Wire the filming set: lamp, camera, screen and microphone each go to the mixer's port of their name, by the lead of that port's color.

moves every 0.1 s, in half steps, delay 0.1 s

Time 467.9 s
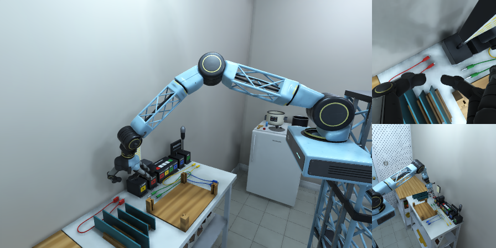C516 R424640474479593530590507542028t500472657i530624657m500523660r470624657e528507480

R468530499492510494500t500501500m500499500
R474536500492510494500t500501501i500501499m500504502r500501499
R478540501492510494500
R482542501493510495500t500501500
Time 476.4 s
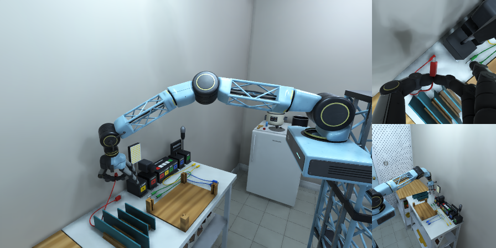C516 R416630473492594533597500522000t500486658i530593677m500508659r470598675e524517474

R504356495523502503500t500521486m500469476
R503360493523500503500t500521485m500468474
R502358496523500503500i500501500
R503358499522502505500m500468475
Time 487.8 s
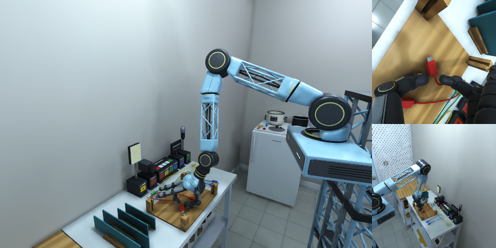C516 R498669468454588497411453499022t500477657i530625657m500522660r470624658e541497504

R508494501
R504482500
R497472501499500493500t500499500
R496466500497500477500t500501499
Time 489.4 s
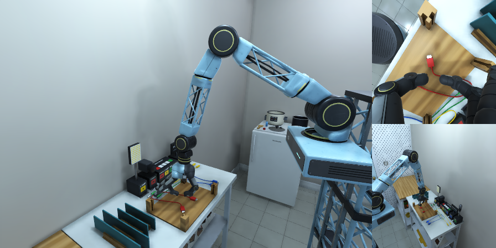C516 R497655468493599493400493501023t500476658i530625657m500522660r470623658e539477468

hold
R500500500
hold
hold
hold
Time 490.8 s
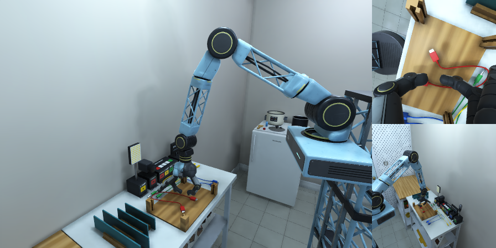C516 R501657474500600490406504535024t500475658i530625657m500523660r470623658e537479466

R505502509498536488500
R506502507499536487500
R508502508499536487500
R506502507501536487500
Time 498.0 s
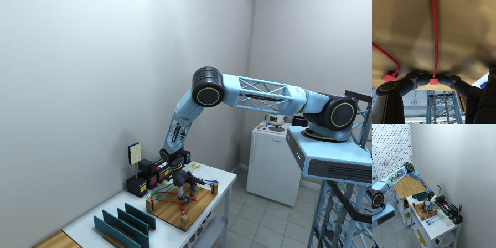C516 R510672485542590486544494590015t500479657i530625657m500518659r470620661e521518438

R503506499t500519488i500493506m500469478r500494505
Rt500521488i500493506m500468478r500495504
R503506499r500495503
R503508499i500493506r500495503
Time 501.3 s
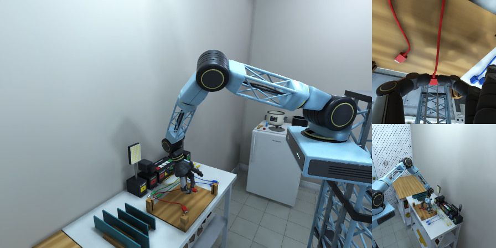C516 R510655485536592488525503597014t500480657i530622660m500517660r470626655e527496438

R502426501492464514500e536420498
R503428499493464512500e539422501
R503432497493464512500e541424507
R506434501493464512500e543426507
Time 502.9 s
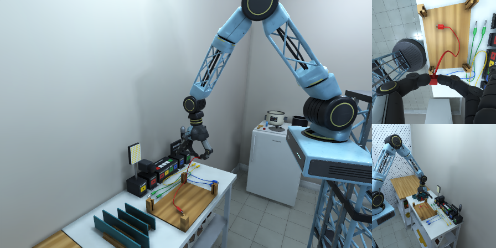C516 R517611485508600499424507564014t500480657i530624658m500517660r470626655e563446448

R456502536502462510500
R458504537502462510500
R456506536502464510500
R457508534504464511500
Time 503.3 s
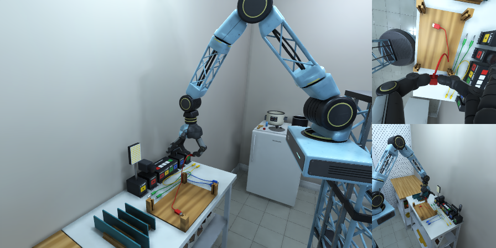C516 R507611492502600501409502541014t500480657i530624658m500517660r470626655e561448455

R457508534506462511500
R458510532507462509500
R457510534505462509500
R455512533505464509500
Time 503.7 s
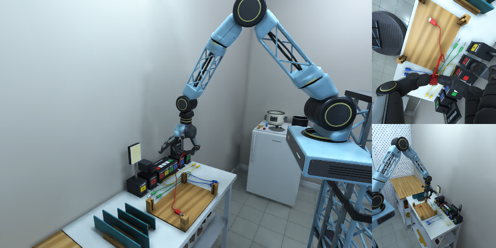C516 R498613499495600505401495514014t500480657i530624658m500517660r470626655e559450463

R455512533507464509500
R456514531509462510500
R454514532509462508500
R455516535509464508500
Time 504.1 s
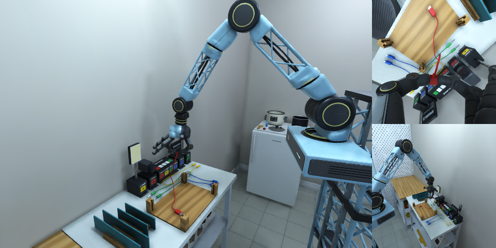C516 R489616505488599507401489489014t500480657i530624658m500517660r470626655e557453469

R453520534509464508500
R455522533510464507500
R458530532512464507500
R460540528512464507500
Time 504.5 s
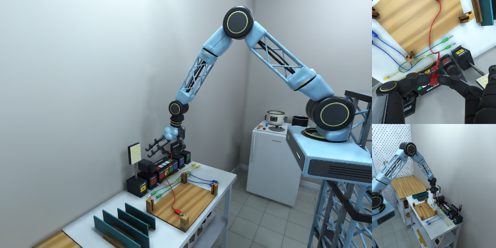C516 R478621513481598510410487459014t500480657i530624658m500517660r470626655e553461478

R470552524512464507500
R478562517514464508500
R490570509515464506500
R496574500515464506500
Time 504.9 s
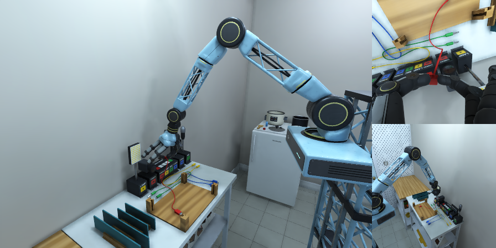C516 R472632518474596513425488435014t500480657i530624658m500517660r470626655e548470485

R500580500517464507500
R504586502517466507500
R504584500514474504500
R503574497508482501500
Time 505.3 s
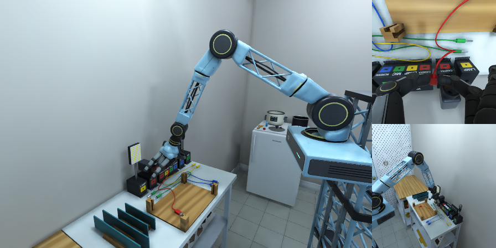C516 R471650518466593515444494417014t500480657i530624658m500517660r470626655e540482486

R501544498
R502514501502498501500
hold
hold
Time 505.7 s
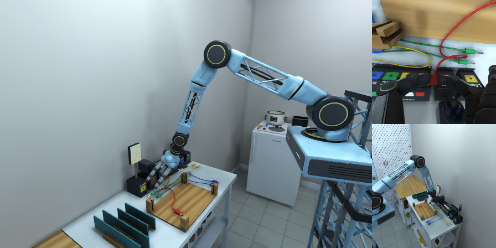C516 R472657518465592516449496414014t500480657i530624658m500517660r470626655e538487486

hold
R508514517
R516526529
R517530531
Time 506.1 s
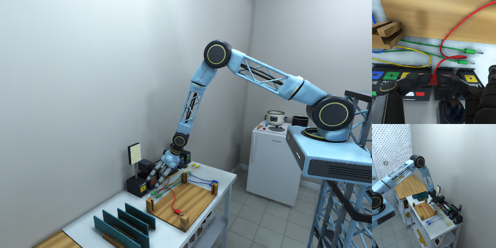C516 R473659520465592516449496414014t500480657i530624658m500517660r470626655e538489488

R512526527
R505520519501500498500
R498516514
hold
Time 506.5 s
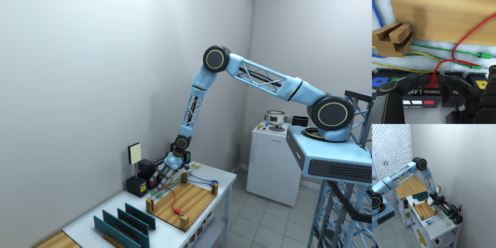C516 R474664525466593516449496414014t500480657i530624658m500517660r470626655e537493492

hold
R500498500
hold
hold
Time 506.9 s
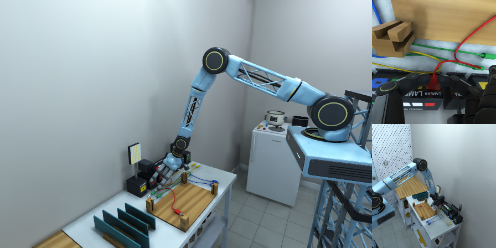C516 R474665525466593516449497414014t500480657i530624658m500517660r470626655e537494493

R499502502
R497502503
hold
R497502501
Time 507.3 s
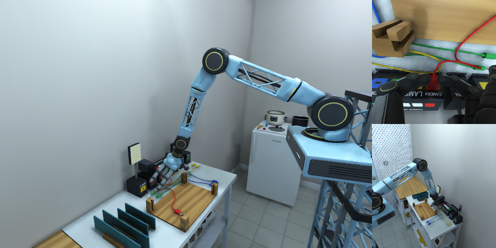C516 R474665526466593516449497414014t500480657i530624658m500517660r470626655e537494493

R497502501
R497502503
hold
R497500503
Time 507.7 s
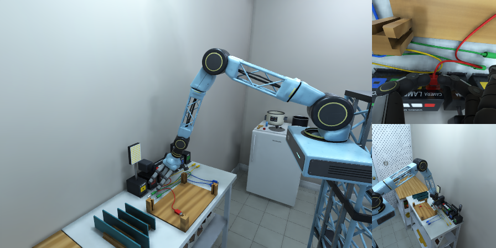C516 R473666526466593516449497414014t500480657i530624658m500517660r470626655e537495493

R497500503
R497502503
R497502503
R494502504
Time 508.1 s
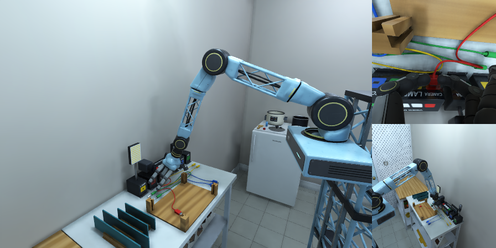C516 R473666526466593516449497414014t500480657i530624658m500517659r470626655e537495493

R494504504
R500500500
hold
hold
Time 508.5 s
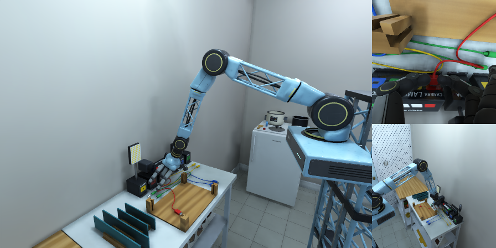C516 R472666526466593516449497414014t500480657i530624658m500517660r470626655e537495493

hold
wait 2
R498500499
R496500498
hold
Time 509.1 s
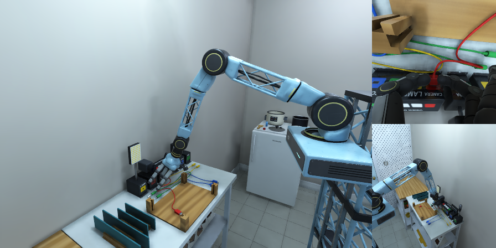C516 R472666526466593516449497414014t500480657i530624658m500517660r470626655e537495493

R496500498
hold
R497500501
hold
R498500504
hold
R500500504
R500500504
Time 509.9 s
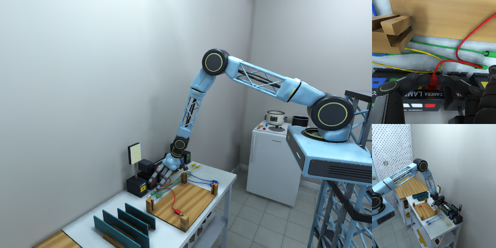C516 R473666526466593516449497414014t500480657i530624658m500517659r470626655e537495493

R501500507
hold
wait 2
R498498506
R496496505498502499500
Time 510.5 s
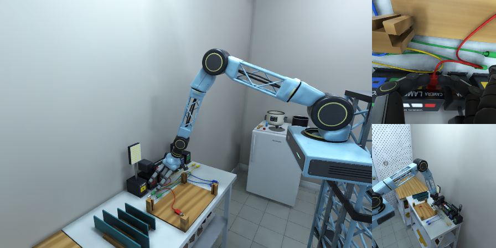C516 R473666527466593516450497414014t500480657i530624658m500517660r470626655e537495494

R493498506
R492502508
R495504507500500500500
R495504507
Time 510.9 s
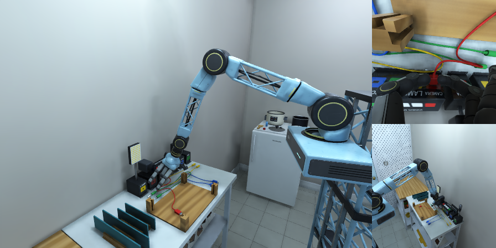C516 R472666527467593516449496414014t500480657i530624658m500517659r470626655e537495495

R495502507
R494500508
R492498508
R492498508
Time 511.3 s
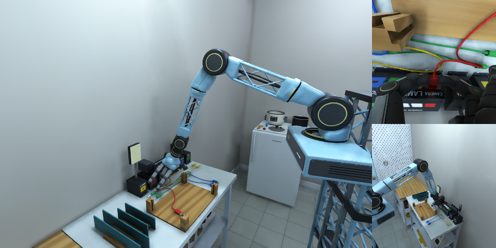C516 R472666527467593515450496414014t500480657i530624658m500518659r470626655e538495495

hold
R492502509
R492504509
hold
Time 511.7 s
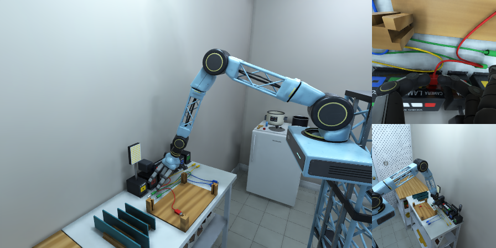C516 R472666527467593515450496414014t500480657i530624658m500518659r470626655e537496495

R489502511
R489500511
hold
hold
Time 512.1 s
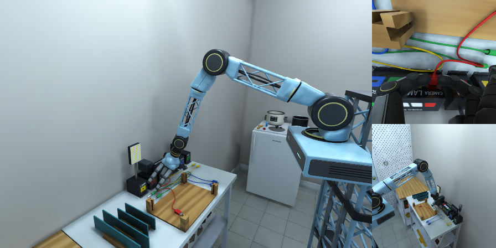C516 R471666527467593515450496414014t500480657i530624658m500518659r470626655e537496495

hold
R498500506t500515491i500498502m500474484
R501500503t500505497i500499501m500490496
Rt500499500i500500499m500499500
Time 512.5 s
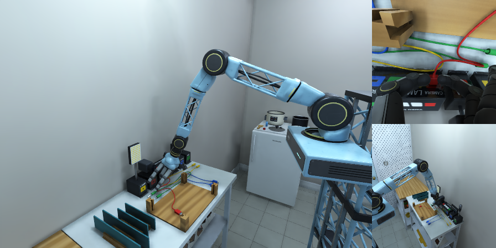C516 R471666527467593516449496414014t500480657i530623659m500518660r470626655e537495495

Ri500501499m500500501
Rt500499500m500501500
R499500502t500499500
R502490501t500497500m500502499
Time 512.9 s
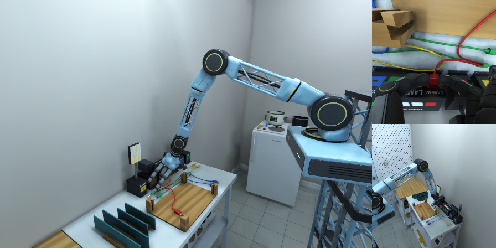C516 R471666528467593516449496414018t500479657i530624657m500520660r470626655e537495495

R503476499t500495500m500503499
R505462498t500497500
R507454494r500500501
R510446491r500499501
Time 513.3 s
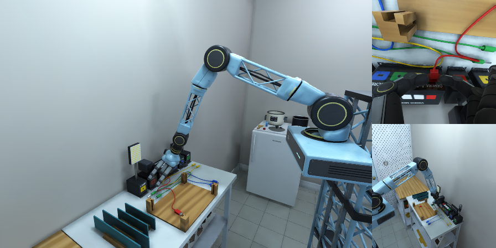C516 R472659527466593516449496414024t500475657i530624657m500523660r470626655e540489495

R513444490t500500501i500501500
R509462495
R504486500
R499500502
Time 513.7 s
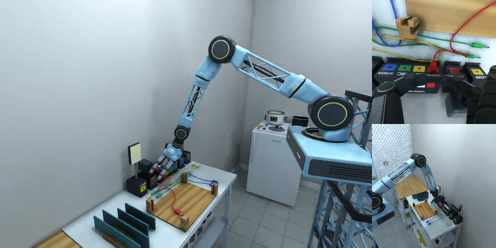C516 R474651526466593516449496414024t500475658i530624658m500523660r470625657e543482493

hold
R502498494
R506490470
R512480442499500497500
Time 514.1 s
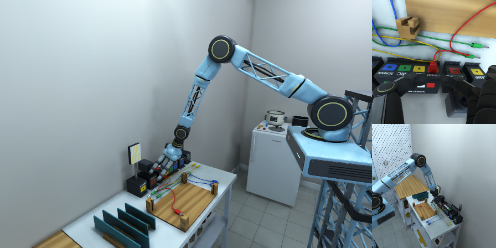C516 R475650524467593515449496414024t500475658i530623658m500523660r470625657e543481491

R517470416496502494500
R519464404495502491500m500500501
R521464400493502491500
R522464398491502490500
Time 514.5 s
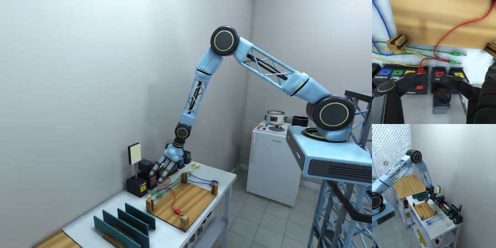C516 R479643505471595513448496415025t500475658i530623658m500523660r470625657e544472478

R522462398490502487500
R522462398490502487500
R520464398492502488500
R521466400492502488500
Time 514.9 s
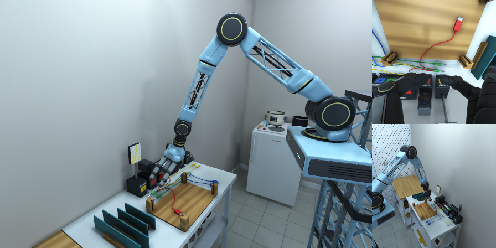C516 R484636483479598507446495416025t500475658i530623658m500523660r470625657e548463467

R519466406494502489500
R519468415493502491500
R516474426
R513480445497500497500
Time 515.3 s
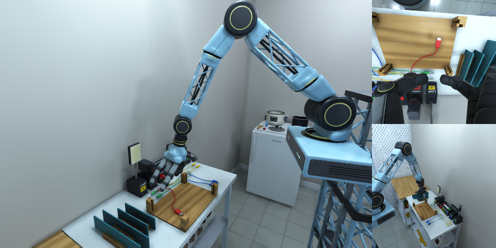C516 R488629465485599504445495417024t500475658i530623658m500523660r470625657e551457458

R506488470
R503496488
hold
hold
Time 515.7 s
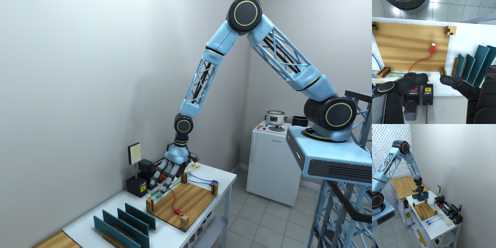C516 R489627461486599504445495417024t500475658i530623658m500523660r470625656e552456455

R500518500498508499500t500503500m500496500
R503534499496518498500t500505498i500500499m500492496r500498502
R503536499493526495500t500501500i500501499m500498500r500500501e477526497
R501522498492534494500t500501499m500497499
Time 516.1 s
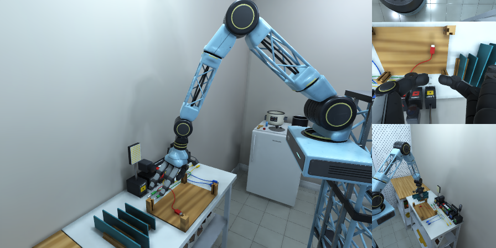C516 R489633461488599502436494424016t500478657i530621660m500518658r470624657e549460455

R501514498492538494500t500507497i500501499m500488495r500495504
R502512501493538495500t500500501i500503497m500500501r500500499
R502514501493538495500t500500501i500504496r500501499
R500512500492540494500
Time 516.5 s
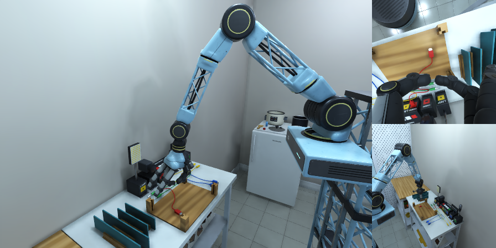C516 R490636461492600500417493445012t500480657i530621661m500515659r470623658e546463454

R500512500492540494500
R500512500494538493500
R501512498494538493500m500501500
R501510498494538493500
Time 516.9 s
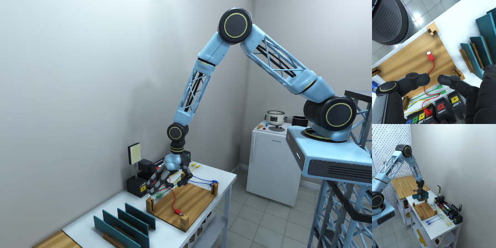C516 R490638460496600497404496472016t500479658i530621660m500518660r470625657e544466454

R501512503495538491500
R502512501497538492500
R500510500497538492500
R501510498497538492500
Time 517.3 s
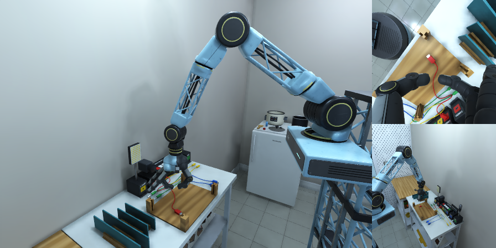C516 R490641460501600494400501500016t500479658i530621660m500519660r470625657e542469452

R500510500497538492500
R502512501498538490500
R500510500498538490500
R500510500498538490500e487518479
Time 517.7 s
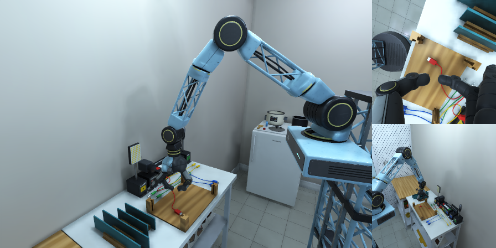C516 R490643460506600492404508528016t500479658i530621660m500519660r470625657e539472449

R500510500499538491500
R500510500499538491500
R501510498500538489500
R502510501500538489500
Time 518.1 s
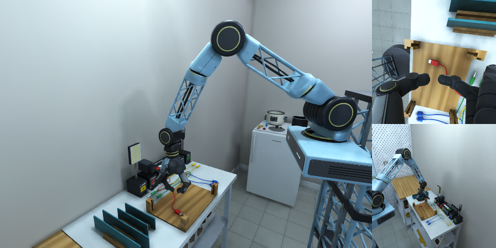C516 R490645460510599489417514554016t500479658i530621660m500519660r470625657e537476445

R500510500500538489500
R500510500500538489500
R502512501500538489500
R500512500503538488500
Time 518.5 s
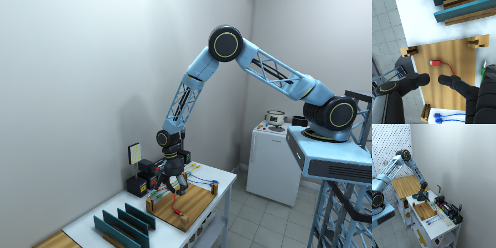C516 R490647460514598486437520575016t500479658i530621660m500519660r470625657e534480442

R501510498503538488500
R501510498503536488500
R500510500503536488500
R501510503503536488500
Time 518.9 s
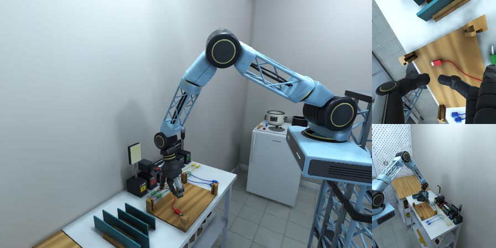C516 R490650460519597484462522590016t500479658i530621660m500519660r470625657e532485438

R503512499504538486500
R500512500506538487500
R500512500506536487500
R502512501506536487500e488530482
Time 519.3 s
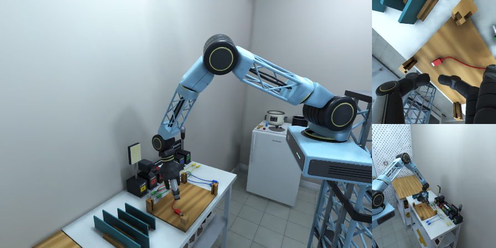C516 R491652460523596482490521597016t500479658i530621660m500519660r470625657e530491435

R500510500506536487500e488530482
R500512500506536485500e489530485
R500512500506536485500e489530489
R502514501506536485500e489530489
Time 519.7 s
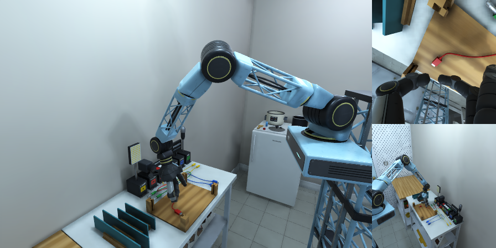C516 R491654460528594479519516597016t500479658i530621660m500519660r470625657e527497432

R503512499506536485500e491528490
R500512500508536486500e491530490
R500514500508536486500e491530490
R500514500507534483500
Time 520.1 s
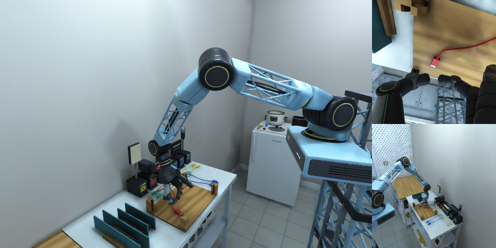C516 R491657460531592476545507589016t500479658i530621660m500519660r470625657e526503429

R502516501509534484500
R502520501509534484500
R501528498507526488500
R500534500503516493500
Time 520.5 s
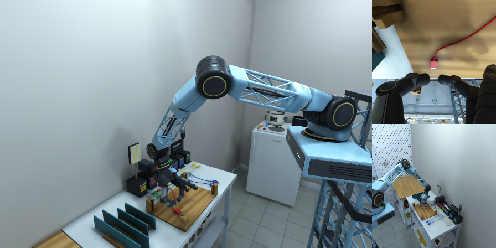C516 R491661459536590474565496576016t500479658i530621660m500519660r470625657e524511428

R502524501502508496500
R502508501
hold
hold
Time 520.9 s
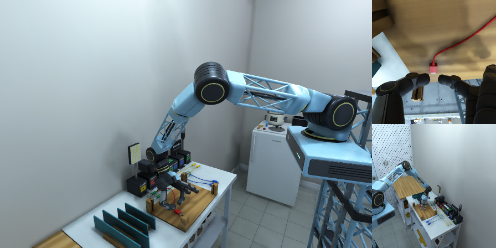C516 R492665459536589474568494573016t500479658i530621660m500519660r470625657e523514429

Rt500498500m500502500
R499504502t500496500m500504500
R499506502499498502500
R499510502
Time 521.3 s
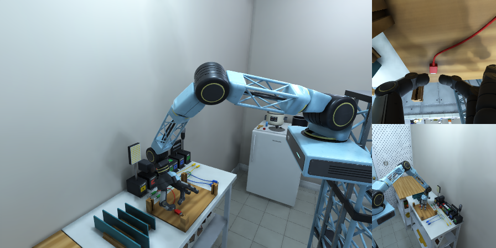C516 R491665459536590474567495574022t500476658i530621660m500522660r470625657e523514429

R500508500
R500510500t500499500
R497508501502498501500
R497510501
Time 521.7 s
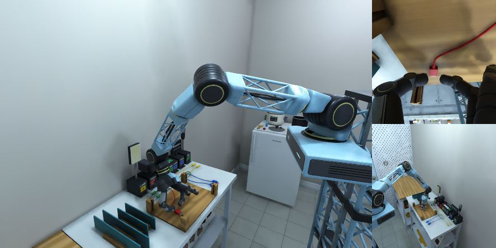C516 R491667460536590474567495574024t500475657i530621660m500523660r470625657e522516429

R498508499
R500510500
R499510502
R500512500
